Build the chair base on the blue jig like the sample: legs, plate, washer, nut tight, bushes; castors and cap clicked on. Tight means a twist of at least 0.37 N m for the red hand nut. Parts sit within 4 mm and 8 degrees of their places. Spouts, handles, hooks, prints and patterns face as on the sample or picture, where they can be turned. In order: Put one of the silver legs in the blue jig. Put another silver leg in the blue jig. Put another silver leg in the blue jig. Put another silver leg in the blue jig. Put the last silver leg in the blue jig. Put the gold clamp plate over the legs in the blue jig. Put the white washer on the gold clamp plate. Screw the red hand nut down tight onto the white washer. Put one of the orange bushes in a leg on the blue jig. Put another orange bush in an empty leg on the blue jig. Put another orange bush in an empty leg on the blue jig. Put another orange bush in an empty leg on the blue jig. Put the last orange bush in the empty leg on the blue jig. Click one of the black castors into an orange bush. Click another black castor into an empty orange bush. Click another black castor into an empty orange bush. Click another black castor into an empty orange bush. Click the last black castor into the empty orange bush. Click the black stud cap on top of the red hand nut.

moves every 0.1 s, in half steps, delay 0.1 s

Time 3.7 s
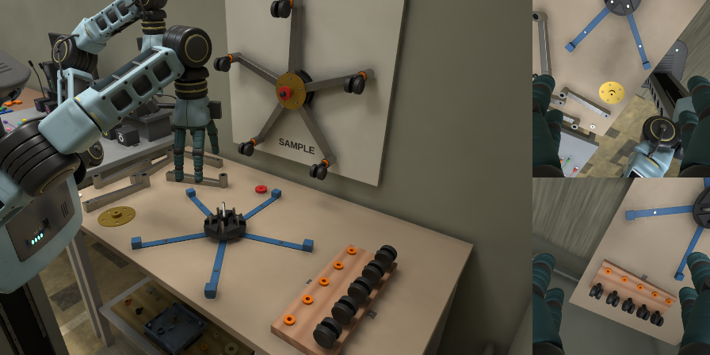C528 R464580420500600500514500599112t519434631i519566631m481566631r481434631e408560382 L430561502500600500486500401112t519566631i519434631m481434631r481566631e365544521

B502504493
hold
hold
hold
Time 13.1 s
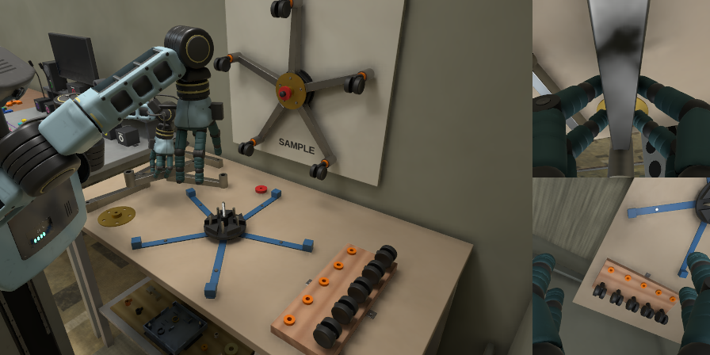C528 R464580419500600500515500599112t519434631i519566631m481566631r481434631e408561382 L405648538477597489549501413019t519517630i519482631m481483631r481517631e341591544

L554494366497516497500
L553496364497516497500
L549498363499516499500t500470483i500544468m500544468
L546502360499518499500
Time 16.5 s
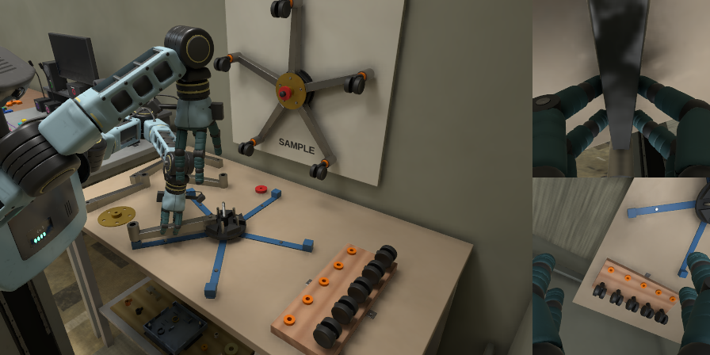C528 R465580419500600500515500599112t519434631i519566631m481566631r481434631e408561382 L422667485475597495526501403019t519517630i519482631m481483631r481517631e392604550

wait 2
L499498499500500500500t500484494i500526488m500526488r500476489
L499496499t500499500i500499500m500499500r500499500
Lt500502500i500498500m500498500r500502500
Lt500504500i500496500m500496500r500504500
L499496499t500508500i500493500m500492500r500508500
L499492499t500509500i500493499m500492499r500508500
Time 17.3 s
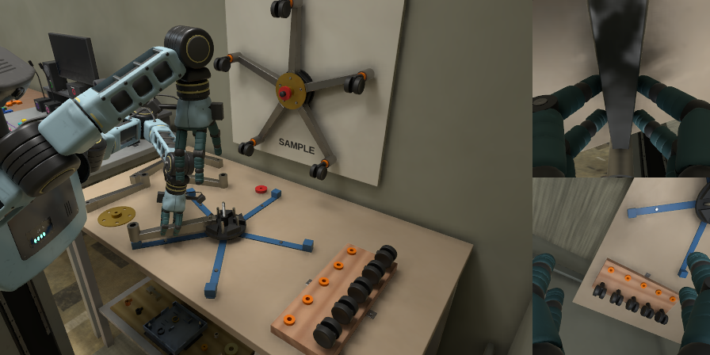C528 R465580419500600500515500599112t519434631i519566631m481566631r481434631e408561382 L422667485475597495526501403025t519520631i519478632m481479632r481519631e392604550

L497478497t500505500i500496499m500495499
L497464500i500499500
L499452513r500501500
L501448531499502499500
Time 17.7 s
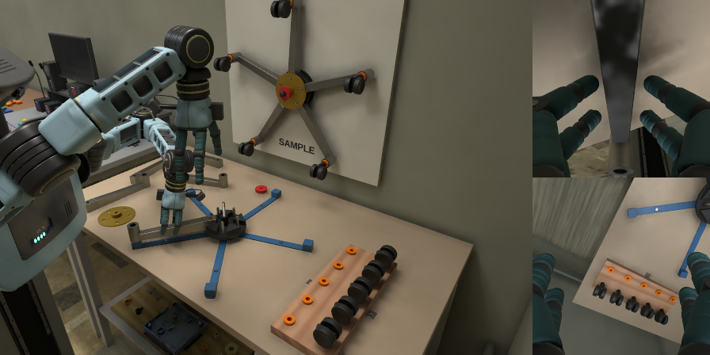C528 R465580419500600500515500599112t519434631i519566631m481566631r481434631e408561382 L422663485475597495526501403038t519527631i519473631m481473631r481527631e391603550

L506454562498508496500
L509466592500512494500e420472517
L507478614500516492500
L503488624500518492500
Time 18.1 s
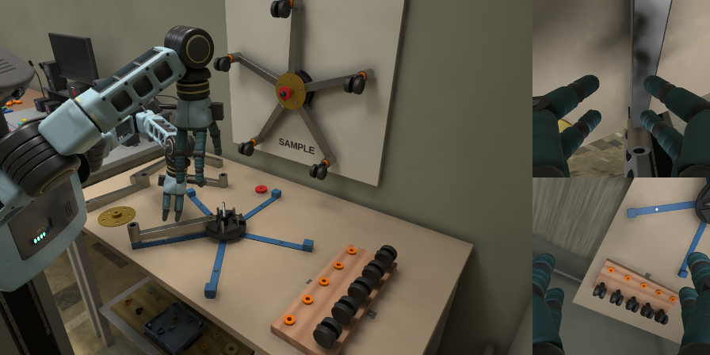C528 R464580419500600500515500599112t519434631i519566631m481566631r481434631e408561383 L424656497477597495522500402038t519527631i519473631m481472631r481527631e378598553

L500498627498520490500
L498504630499522489500
L495508631501524487500
L494510632501524487500e431486486
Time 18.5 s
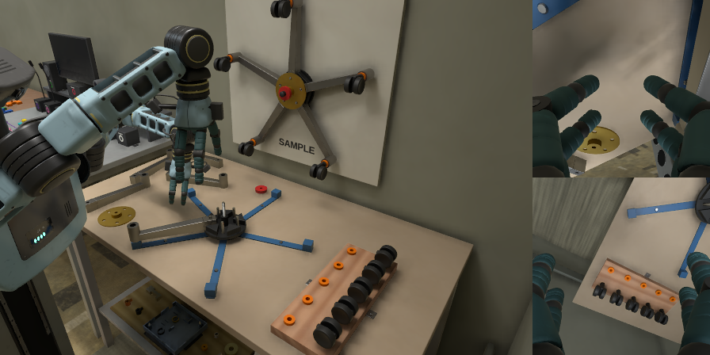C528 R464580419500600500515500599112t519434631i519566631m481566631r481434631e408561382 L424655519483598495510497401038t519527631i519473631m481472631r481527631e362593552

L492512631502524489500e444490487
L492514631502524489500e454494488
L492514631504526487500e461496489
L489514631504526487500e473500491
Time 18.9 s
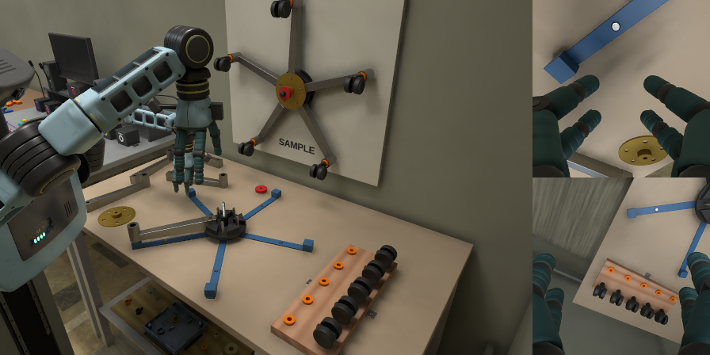C528 R464580419500600500515500599112t519434631i519566631m481566631r481434631e408561383 L424657541489599497496496400038t519527631i519473631m481472631r481527631e353591550

L489512631504524487500e483504495
L491512629502522489500e493506499
L493510626504520490500e507510504
L497510619505518491500
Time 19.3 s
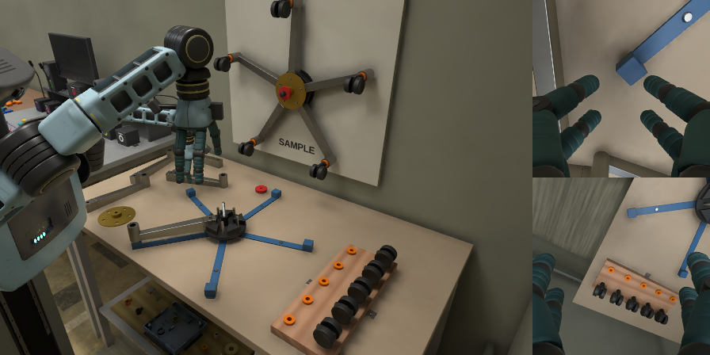C528 R464580419500600500515500599112t519434631i519566631m481566631r481434631e408561382 L423660564496600498482497402038t519527631i519473631m481472631r481527631e351592549

L498508598504514493500
L499506572504510496500
L499502540
hold
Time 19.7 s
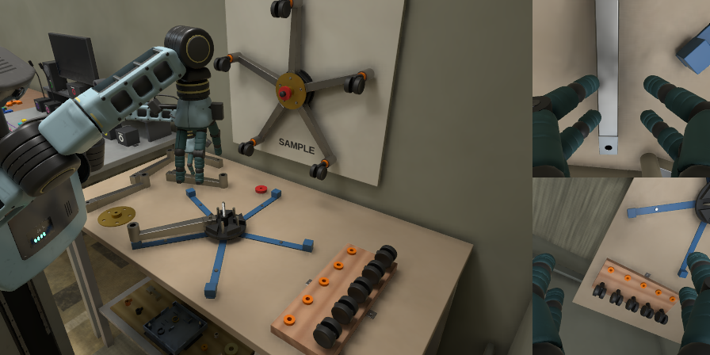C528 R465580419500600500515500599112t519434631i519566631m481566631r481434631e408561382 L423661580499600499474499403038t519527631i519473631m481472631r481527631e354593550

hold
L499498499501502499500
hold
hold
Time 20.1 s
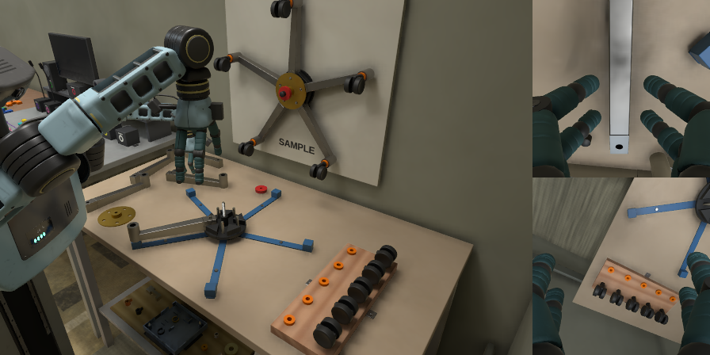C528 R464580419500600500515500599112t519434631i519566631m481566631r481434631e408561382 L423661581500600500473500404038t519527631i519473631m481472631r481527631e354593550

hold
L501512499
L501526499
L501546499
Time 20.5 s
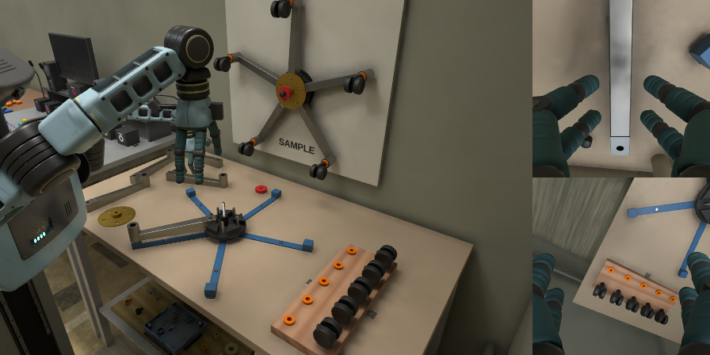C528 R464580419500600500515500599112t519434631i519566631m481566631r481434631e408561382 L423663581500600500473500404038t519527631i519473631m481472631r481527631e354594550

L499554499
L499552499
L497540497t500495500i500506500m500504501r500495500
L499524499
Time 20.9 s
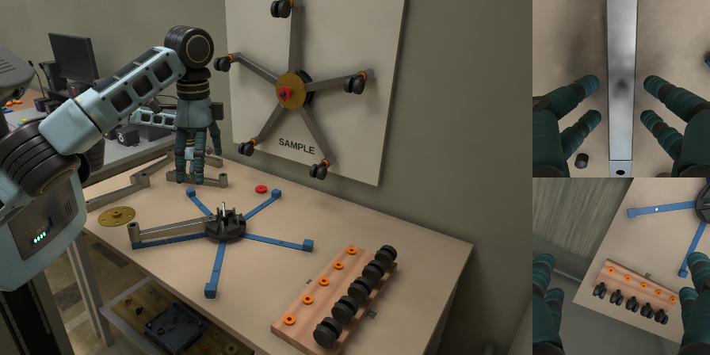C528 R465580419500600500515500599112t519434631i519566631m481566631r481434631e408561382 L423672581500600500473500404036t519526631i519474631m481473631r481526631e356594551

L499512499t500495500i500506500m500504500r500495500
Lt500495500i500506500m500505500r500495500
Lt500496500i500506500m500505500r500495500
Lt500496500i500506500m500505500r500495500
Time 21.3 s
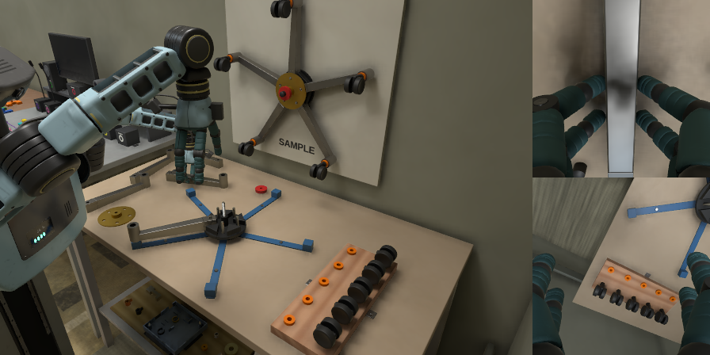C528 R464580419500600500515500599112t519434631i519566631m481566631r481434631e408561382 L423674581500600500473500404023t519520631i519480632m481479631r481520631e357595551

Lt500501500i500500499m500505500r500500499
Lt500495498i500511496m500509497r500491497
Lt500482493i500529486m500526488r500473488
L498490496t500472486i500541474m500539476r500459475
L498472496t500469483i500544469m500542471r500456470
L508454485e493504499
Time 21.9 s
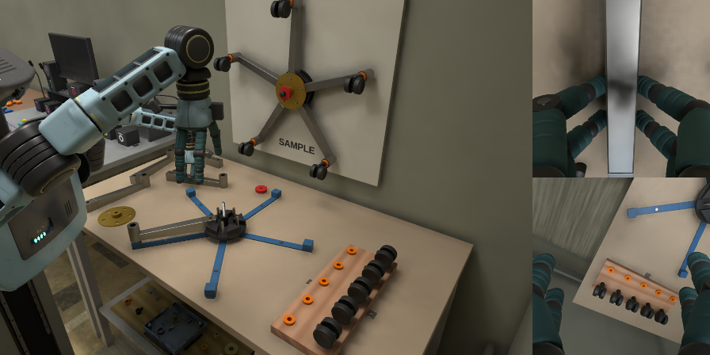C528 R465580420500600500515500599112t519434631i519566631m481566631r481434631e408561382 L423673581500600500473500404019t519517630i519483631m481482631r481518631e357594551

L524440468t500471484e500502500
L545438444i500544468
L567440423
L582448413500502500500
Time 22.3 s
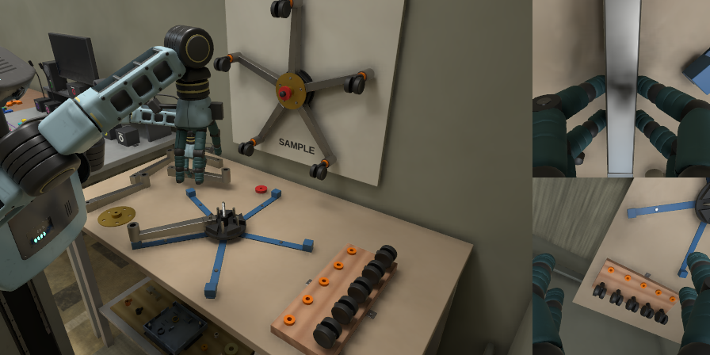C528 R464580419500600500515500599112t519434631i519566631m481566631r481434631e408561382 L430664574500600500473500404018t519517630i519483631m481482631r481518631e358594551

L589456405
L592464405500502500500
L593468403
L593470403500502497500
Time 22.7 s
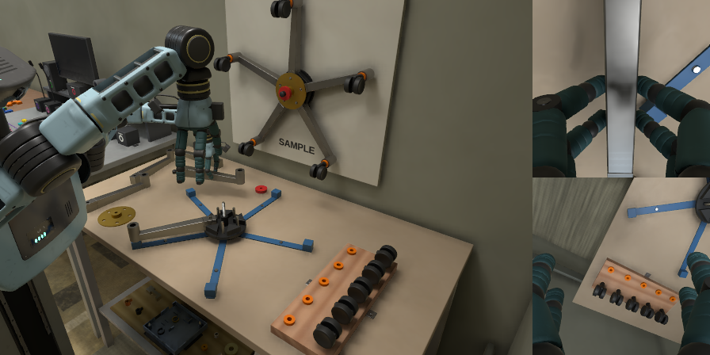C528 R465580419500600500515500599112t519434631i519566631m481566631r481434631e408561382 L446658558499600501472500404018t519517630i519483631m481482631r481518631e370596553

L593472403500502497500
L593474403
L593476403500502500500
L593476401500504500500
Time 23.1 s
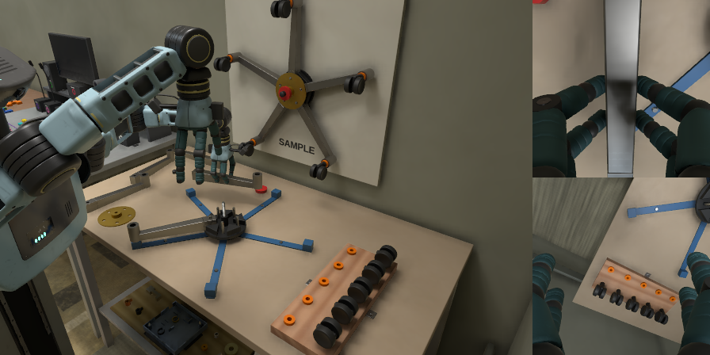C528 R465580419500600500515500599112t519434631i519566631m481566631r481434631e408561382 L462654541499600501471500404018t519517630i519483631m481482631r481518631e387601551

L591476399
L590478398e606518458
L587480398500502497500e604512448
L586480397e600506440
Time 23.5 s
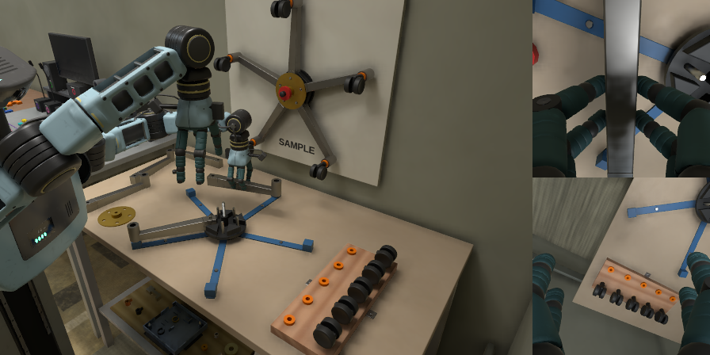C528 R465580419500600500515500599112t519434631i519566631m481566631r481434631e408561382 L478651524499600501470500405018t519517630i519483631m481482631r481518631e405604544

L584482393500502497500e597504432
L580486389500504497500
L572490385
L559496381500504497500
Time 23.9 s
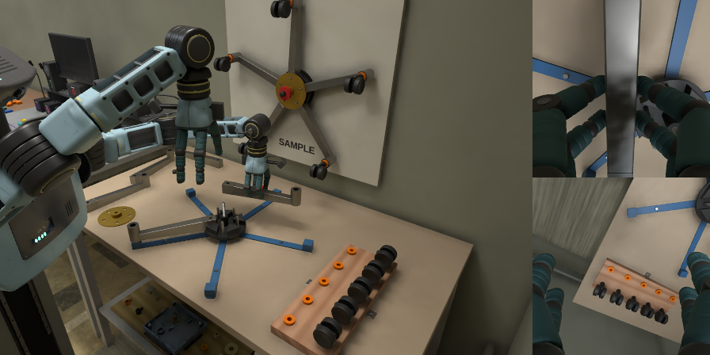C528 R465580419500600500515500599112t519434631i519566631m481566631r481434631e408560382 L493650506499600501468500405018t519517630i519483631m481482631r481518631e422605532

L544502380
L523510394500504497500
L503518419
L492518449
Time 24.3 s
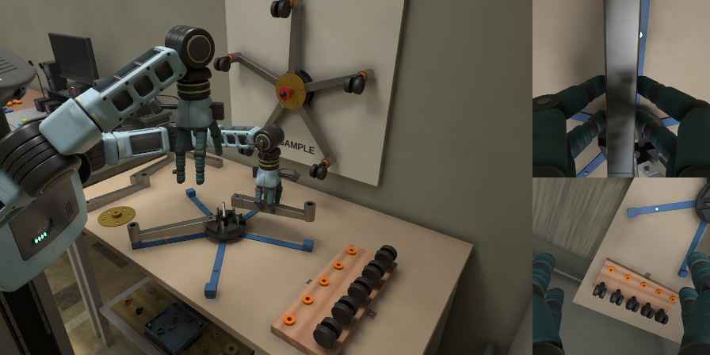C528 R465580419500600500515500599112t519434631i519566631m481566631r481434631e408560382 L499652488499600501466501406018t519517630i519483631m481482631r481518631e430606521

L490510475
hold
hold
hold
L497500497501500499500m500542470
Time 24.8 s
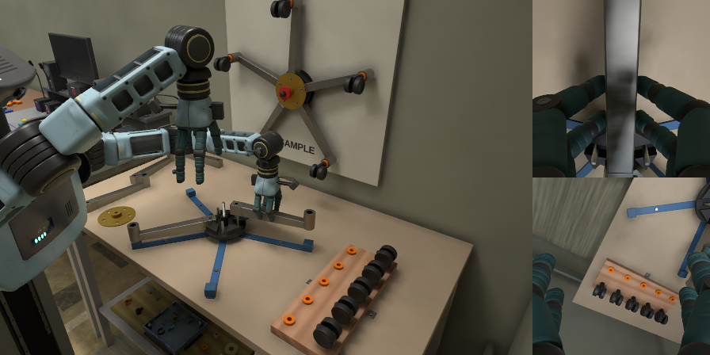C528 R465580420500600500515500599112t519434631i519566631m481566631r481434631e408560382 L498654485500600501466500406018t519517630i519483631m481482631r481518631e431607520

L496506499
L496512499
L496512499500500497500
L496514499
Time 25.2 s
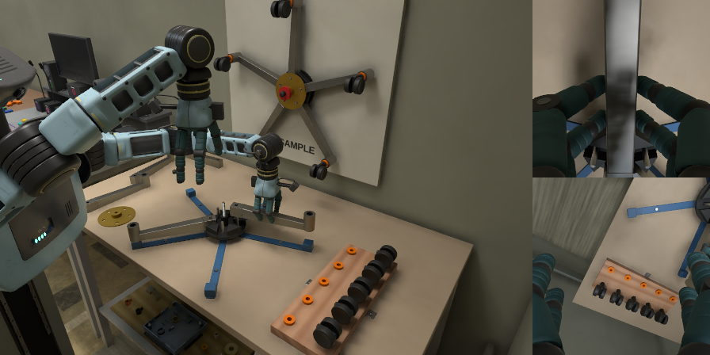C528 R465580419500600500515500599112t519434631i519566631m481566631r481434631e408560382 L498656485500600501466501406018t519517630i519483631m481482631r481518631e430608520

L496514499
L499520499
L497526497
L497530497
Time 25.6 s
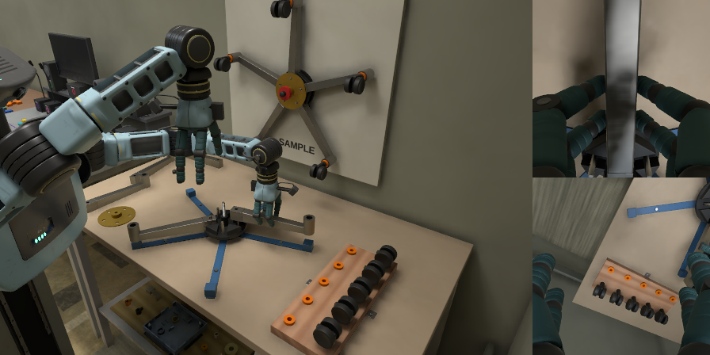C528 R465580419500600500515500599112t519434631i519566631m481566631r481434631e408560382 L498660485501600501466501406018t519517630i519483631m481482631r481518631e430610521

L497530497
L497524500
L496518499
L496510499
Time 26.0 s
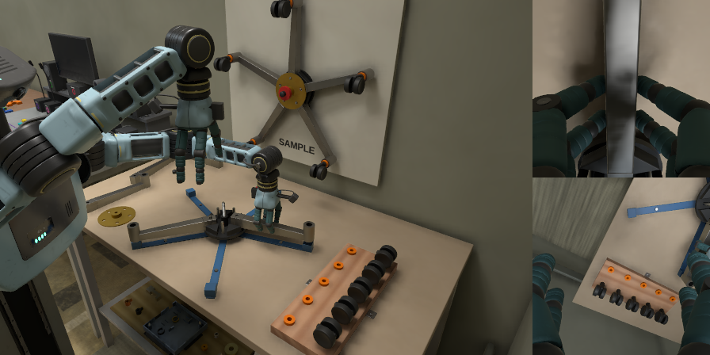C528 R465580419500600500515500599112t519434631i519566631m481566631r481434631e408560382 L498665485501600501466501406018t519517630i519483631m481482631r481518631e430612521

hold
L497498497
hold
hold
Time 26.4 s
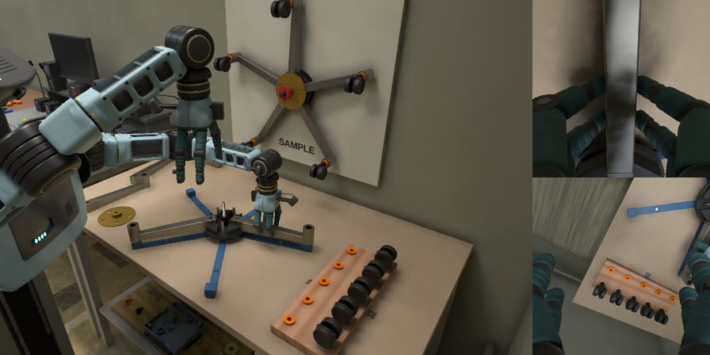C528 R465580419500600500515500599112t519434631i519566631m481566631r481434631e408560382 L498667484501600501466501406018t519517630i519483631m481482631r481518631e430612521

hold
L497496500t500485494i500525488m500525489r500475489
Lt500501500i500501500m500499500r500499500
L497494500t500502500i500498500m500498500r500502500
Lt500504500i500496500m500496500r500504500
L497494497t500507500i500492499m500494499r500507499
L497492497t500507501m500494500r500507500
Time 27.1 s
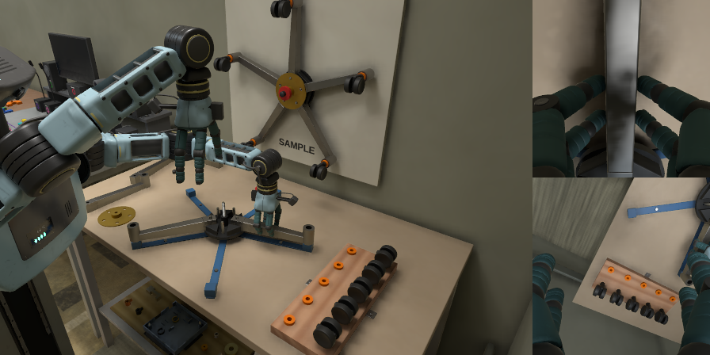C528 R465580419500600500515500599112t519434631i519566631m481566631r481434631e408560382 L498666485501600501466501406026t519521630i519479631m481478631r481521631e430612521

L497480497t500504501i500495500r500505500
L496464502
L487454515500496500500
L473450530500494500500
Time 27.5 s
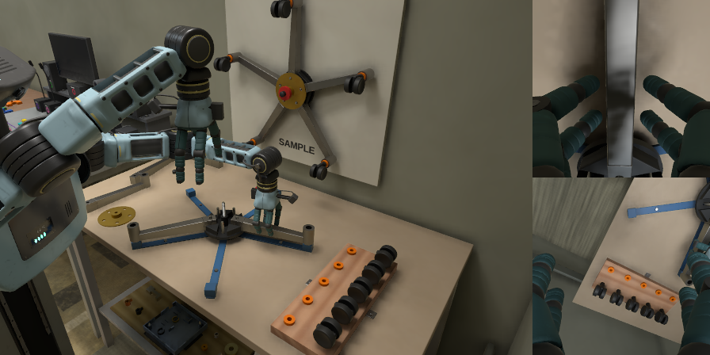C528 R465580419500600500515500599112t519434631i519566631m481566631r481434631e408560382 L498663485501600501466501406037t519527631i519473631m481473631r481527631e429610522

L450454555499488501500
L433460577497482503500
L417470595496474504500
L411478601496470504500
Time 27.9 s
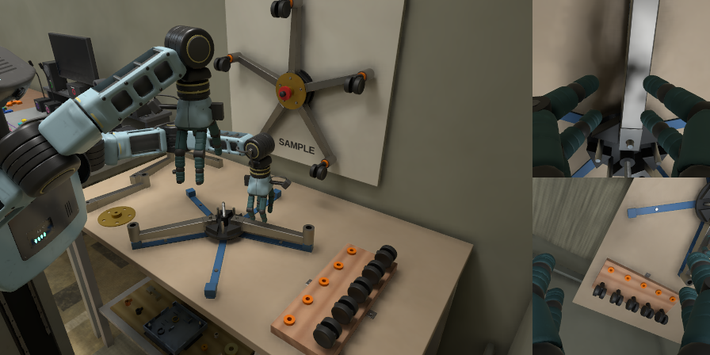C528 R465580419500600500515500599112t519434631i519566631m481566631r481434631e408560382 L490656495501600500473500404038t519527631i519473631m481473631r481527631e420608533

L407484602496466504500
L406488601495466506500
L403492601495464506500
L401496600495462506500
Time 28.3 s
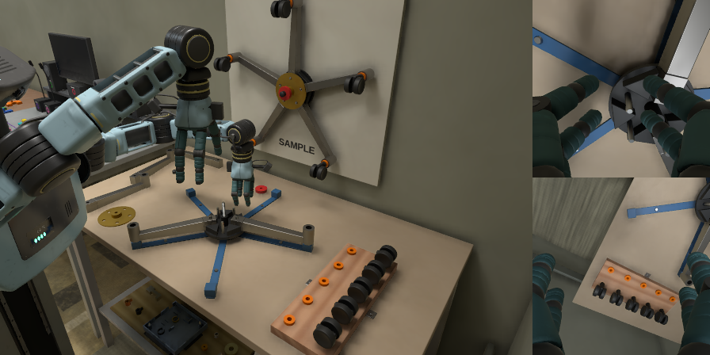C528 R465580419500600500515500599112t519434631i519566631m481566631r481434631e408560382 L474653512499600497492497400038t519527631i519473631m481473631r481527631e402605546

L400498601495460506500
L400500598493458507500
L398502597495458509500
L397504596495456509500e394474512
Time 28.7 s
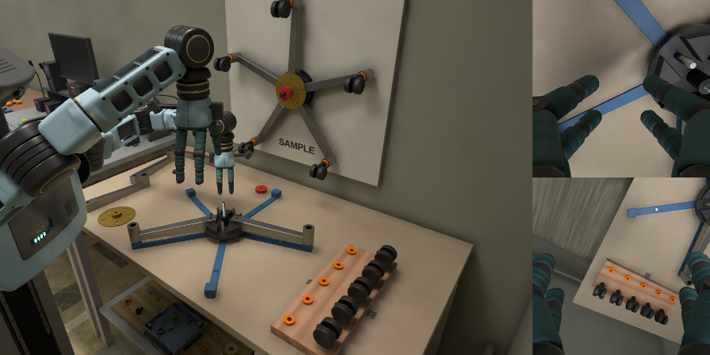C528 R464580419500600500515500599112t519434631i519566631m481566631r481434631e408561382 L458653529498600493516493402038t519527631i519473631m481473631r481527631e382599552

L397506596495458509500
L396508594495458509500
L397510593495458509500
L395510591496458510500
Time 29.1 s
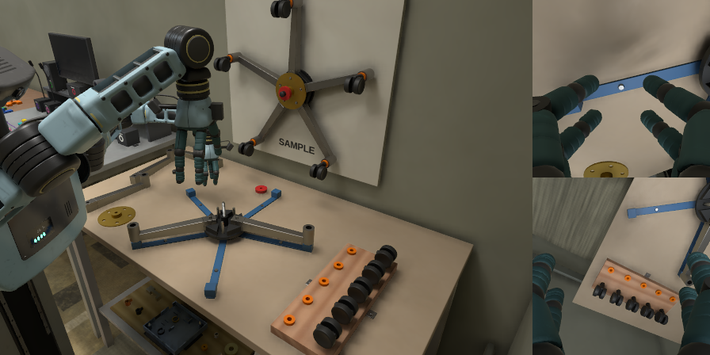C528 R464580419500600500515500599112t519434631i519566631m481566631r481434631e408561382 L441654546495599488540491409038t519527631i519473631m481473631r481527631e365595552

L395510591496460510500e430484485
L395510591496460510500e437488483
L397510590496462510500e447492484
L394510590498464511500e455490484
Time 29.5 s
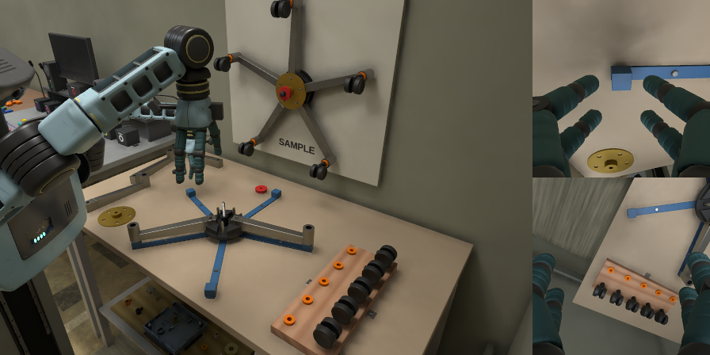C528 R464580419500600500515500599112t519434631i519566631m481566631r481434631e408561383 L423656562493598484562491422038t519527631i519473631m481473631r481527631e352592549

L395510589499466510500e464490486
L395510589499466510500e473492489
L395510589499468510500e478498491
L394510590499470510500
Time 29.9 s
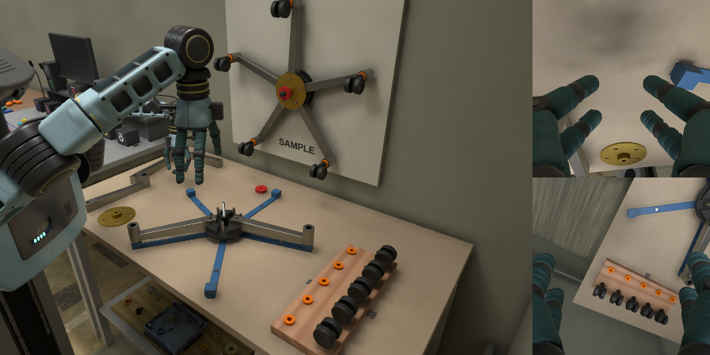C528 R464580419500600500515500599112t519434631i519566631m481566631r481434631e408561382 L406658578491598480577494437038t519527631i519473631m481473631r481527631e346591547

L394508590499472510500
L397508590500474508500
L399506587500476508500
L406506582502480507500
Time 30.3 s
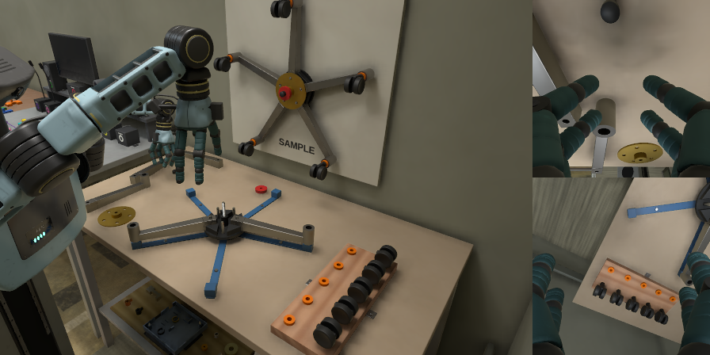C528 R464580419500600500515500599112t519434631i519566631m481566631r481434631e408561382 L388660593490597477587497451038t519527631i519473631m481473631r481527631e346591547

L423506567500486506500
L442504550502490504500
L467502527
L486500512
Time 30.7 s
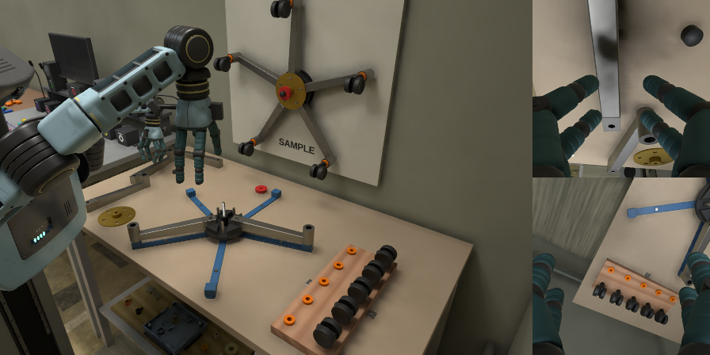C528 R464580419500600500515500599112t519434631i519566631m481566631r481434631e408561382 L375661605490596476591500459038t519527631i519473631m481473631r481527631e350593549

hold
hold
hold
L499512499
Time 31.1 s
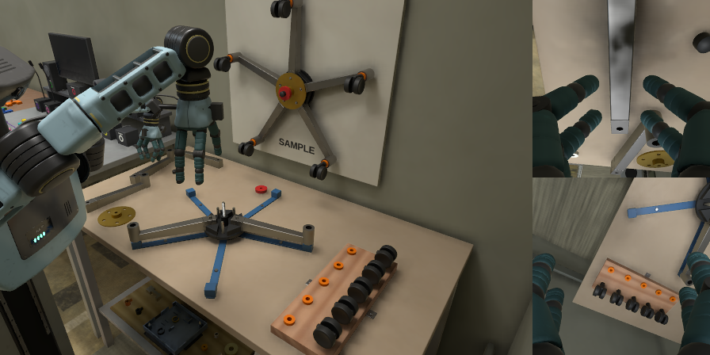C528 R464580419500600500515500599112t519434631i519566631m481566631r481434631e408561382 L374661606489597477591500459038t519527631i519473631m481473631r481527631e351593549

L499526499500502500500e506518503
L499544499e507528504
L497554500
L499552499
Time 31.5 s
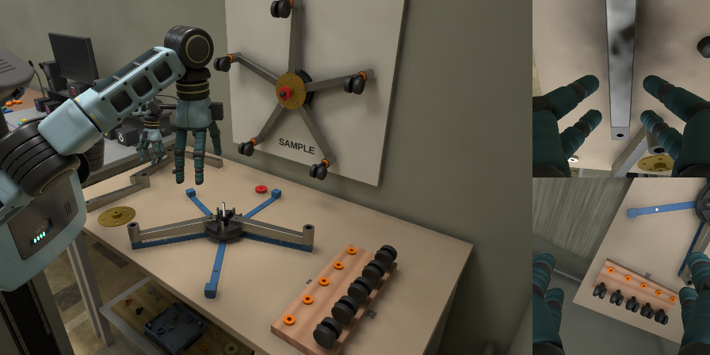C528 R464580419500600500515500599112t519434631i519566631m481566631r481434631e408561382 L374666606489597476591500458038t519527631i519473631m481473631r481527631e352597550

L499540499t500495500i500505500m500505500r500496500
L499524499
L499512499t500495500i500505500m500505500r500496500
Lt500495500i500505500m500505500r500496500
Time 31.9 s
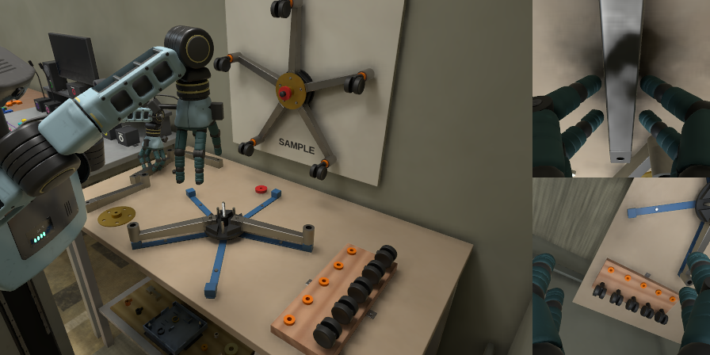C528 R464580419500600500515500599112t519434631i519566631m481566631r481434631e408561382 L374673606489597476591500458030t519522631i519477631m481477631r481524631e353599550

Lt500495500i500505500m500505500r500496500
Lt500495500i500505500m500505500r500496500
Lt500500499i500501500m500499500r500496501
Lt500500499r500496500
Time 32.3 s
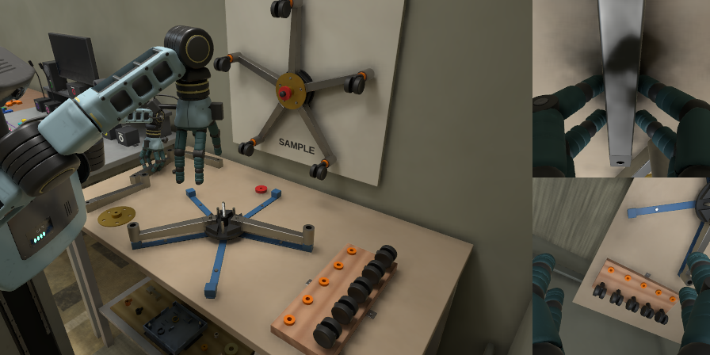C528 R464580419500600500515500599112t519434631i519566631m481566631r481434631e408561382 L374674606489597477591500458023t519519631i519480632m481479632r481520631e353599550

L497500497t500492497i500511496m500511496r500492497
L497490497t500480492i500529487m500530487r500475488
L497472497t500471485i500542473m500543474r500461475
L501444493t500469483i500544469m500544470r500458471
L509414484501498499500i500544469
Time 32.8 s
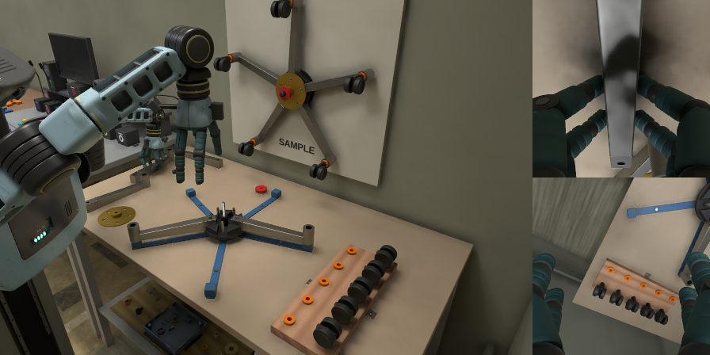C528 R465580420500600500515500599112t519434631i519566631m481566631r481434631e408561382 L375671606489597476591500458019t519517630i519482631m481482631r481518631e352598550

L521400468501494499500
L540396450501488499500
L559410432501480499500e466464480
L574430419503474500500
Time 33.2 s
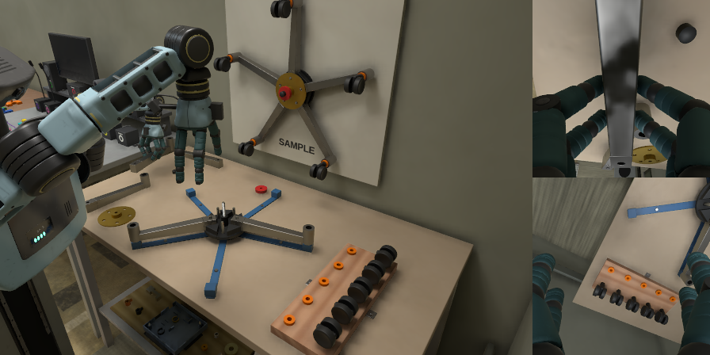C528 R464580419500600500515500599112t519434631i519566631m481566631r481434631e408561382 L381655599491597477593501464018t519517630i519482631m481482631r481518630e346589547

L581450408503468500500
L585464404501464499500
L587474401501460499500
L589482399500460497500
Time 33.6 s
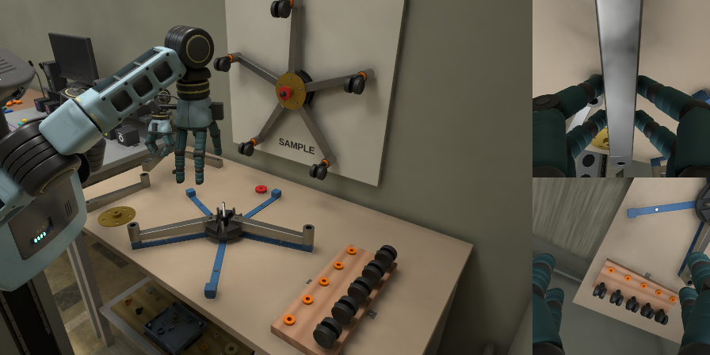C528 R465580419500600500515500599112t519434631i519566631m481566631r481434631e408561383 L395648584495597478598501483018t519517630i519482631m481482631r481518630e342585544

L591488399500458497500e503494500
L591490399500458497500e507500504
L590492398499458499500
L588496397499458499500
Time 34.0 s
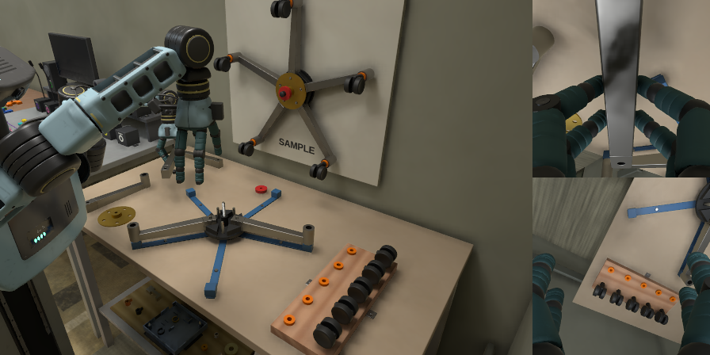C528 R465580419500600500515500599112t519434631i519566631m481566631r481434631e408561383 L411647567501598478600501507018t519517630i519482631m481482631r481518630e342584544

L588498397497458497500
L587500395497458497500
L586502397497458497500
L583504394497458497500e545506519
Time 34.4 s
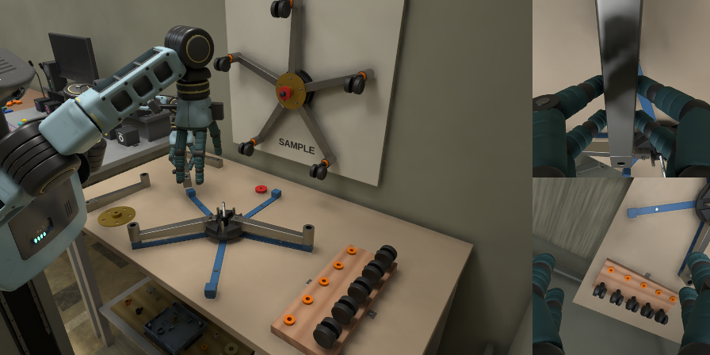C528 R465580419500600500515500599112t519434631i519566631m481566631r481434631e408561382 L426648550506597478595501531018t519517630i519482631m481482631r481518630e348583546

L581508396496460496500e549510520
L576512399496464496500e556516521
L562516413494470497500
L544520434496478499500
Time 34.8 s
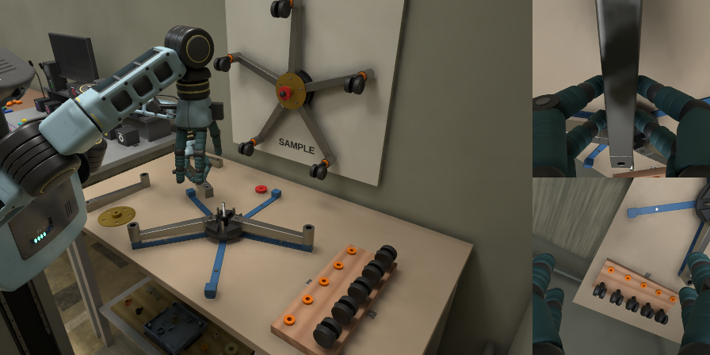C528 R465580419500600500515500599112t519434631i519566631m481566631r481434631e408561382 L439650533512597479587500550018t519517630i519482631m481482631r481518630e357585549

L525518458
L510510480499494499500
L502502491
hold
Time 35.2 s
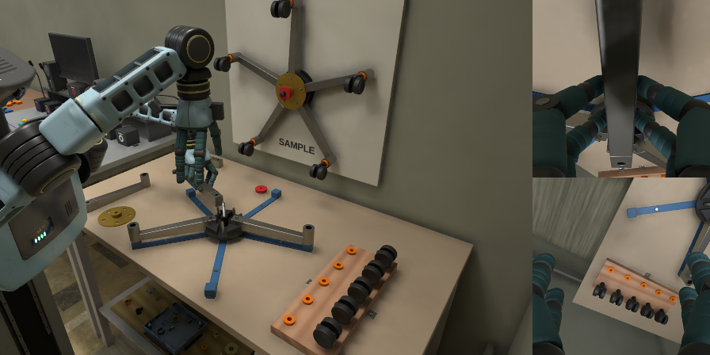C528 R465580419500600500515500599112t519434631i519566631m481566631r481434631e408561382 L443653528513597478583501555018t519517630i519482631m481482631r481518630e360586550

hold
hold
L499502499
L499508499503502500500
L499512499
